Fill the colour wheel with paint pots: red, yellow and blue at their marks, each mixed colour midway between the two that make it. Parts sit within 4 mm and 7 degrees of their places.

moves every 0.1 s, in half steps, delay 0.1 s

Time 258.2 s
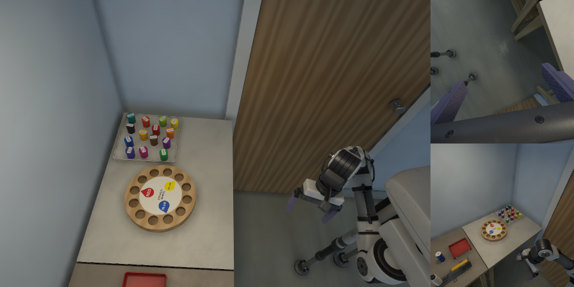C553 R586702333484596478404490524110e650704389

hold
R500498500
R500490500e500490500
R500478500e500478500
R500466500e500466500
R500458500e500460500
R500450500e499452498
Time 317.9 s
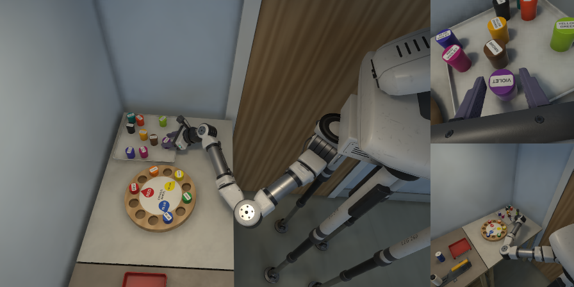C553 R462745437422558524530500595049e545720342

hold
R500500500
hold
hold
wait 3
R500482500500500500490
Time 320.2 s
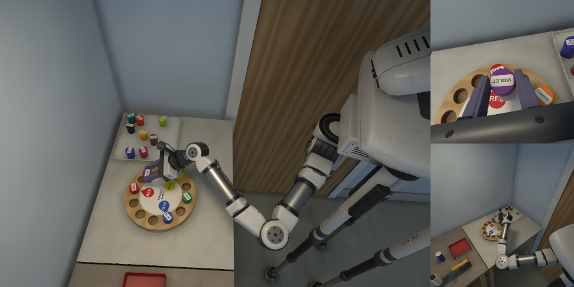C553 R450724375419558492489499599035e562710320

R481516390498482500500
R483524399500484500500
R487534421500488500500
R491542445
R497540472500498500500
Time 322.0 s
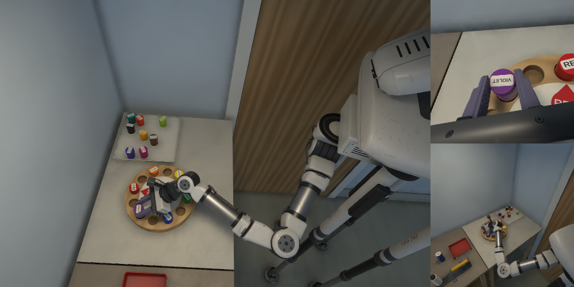C553 R446738350421558482477500597035e570716317

R500512500
R500512500
R500512500
R502512500
R502512500
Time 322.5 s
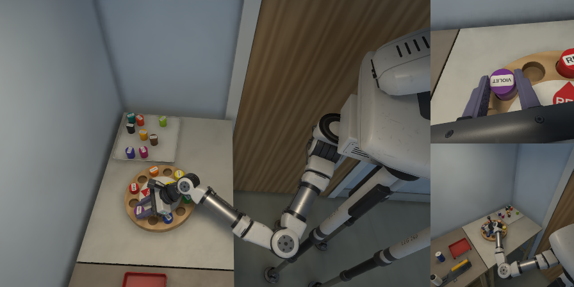C553 R446741350421558482477500597035e571718317

R500510500500500500510
R500506500500500500507
hold
hold
hold
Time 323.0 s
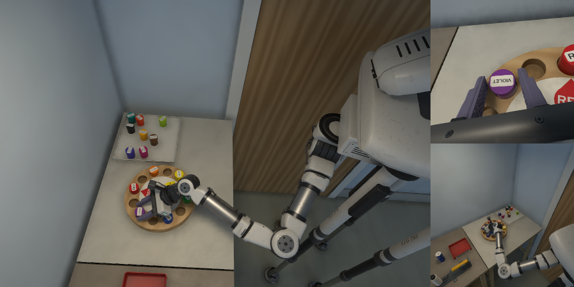C553 R446742350421558482477500597042e571719318

hold
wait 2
R500482500
R498464502
R496446521
R491440547500504500506
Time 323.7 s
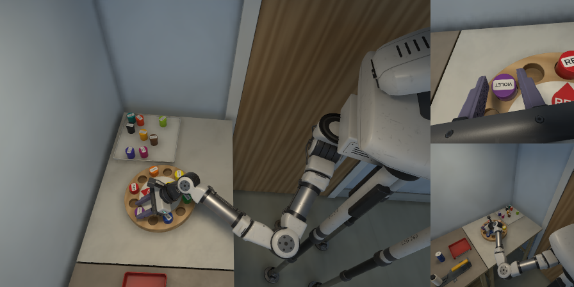C553 R446736352421558481477500597042e569715317

R486448578500508500500
R482464599500512500500
R481480612500514500500
R479488616500516502500
R479496616500518502500
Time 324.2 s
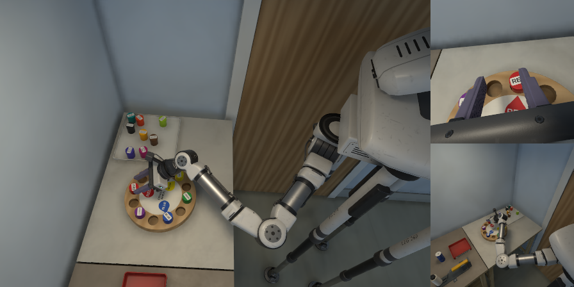C553 R442728376419558490487500599048e556711324

R480498618500520502500
R480500618500522502500
R482500618500522502500
R481500616500522502500
R481498616500522502500
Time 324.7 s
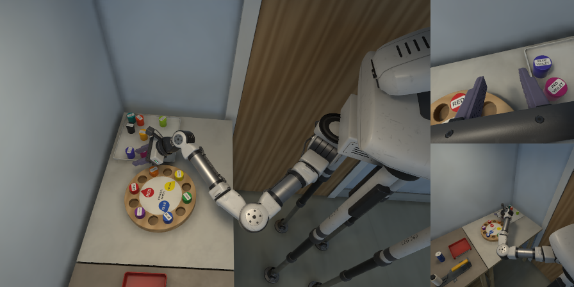C553 R437727406418557505506499600048e544709337

R482498618500522502500
R482500618500522502500
R482500618500522502500
R481500616500522500500
R481502616500520500500
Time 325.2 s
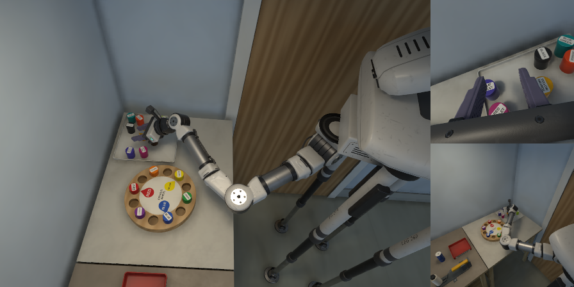C553 R432727436420556521525500597048e533707353

R483504615500518502500
R485508611500516502500
R485512603500514502500
R486520586500510502500
R490526567500506502500
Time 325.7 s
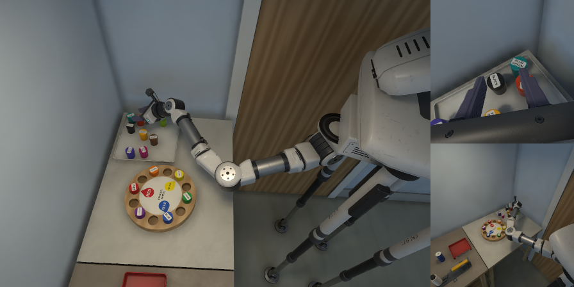C553 R428730464423555531537500593048e526705372

R493530540500504500500
R498526521
R499516506
hold
hold
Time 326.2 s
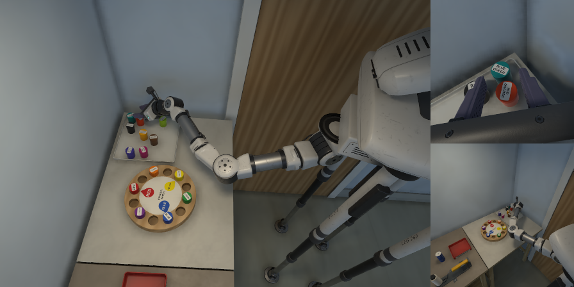C553 R427735469423555533539500592048e526707378

hold
R500514498
R500528498
R500540498
R500540500
R500534502
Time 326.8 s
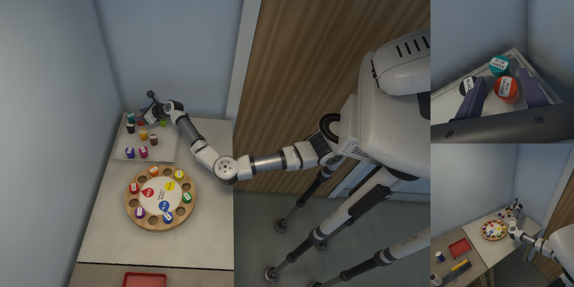C553 R427742469423555533539500592048e527711378

R500526502
R500514500
hold
hold
R500500500500500500481
hold
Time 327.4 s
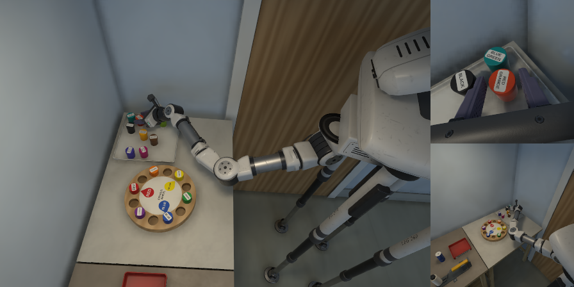C553 R427746469423555533539500592048e527712378

hold
hold
hold
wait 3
R500480500500500500490
R500460498
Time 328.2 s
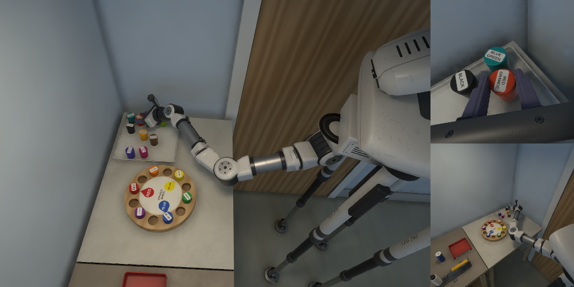C553 R427746469423555532539500592036e527712378

R500432492
R504418479500496500500
R510422445500490500500
R516440411500482500500
R519462386500476500500
